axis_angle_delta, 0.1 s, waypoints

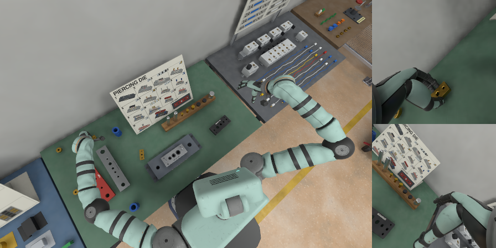R 376 -440 1123, 0 0 -100, 100 0 0, 81, tips 13 -10 103, 20 89 104, 5 90 105. L 733 312 863, 0 0 -100, -100 -9 0, 19, tips 13 -24 104, 20 -55 105, 5 -55 105. Base. Camera 241 112 1844, 24 -28 -93, -61 -79 8

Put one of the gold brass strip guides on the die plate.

right position: 0.0 0.0 0.0; rotation: 0.42 -0.90 -0.12 0.2; thumb: 0.0 0.0 0.0; index: 0.0 0.0 0.0; middle: 0.0 0.0 0.0
left position: -0.6 -0.8 2.0; rotation: 0.39 0.48 -0.78 0.6; gripper: 0.5; thumb: 0.2 -1.6 -0.5; index: -0.1 0.8 -0.2; middle: 0.0 0.8 -0.3
base: 0.0 0.1 0.0
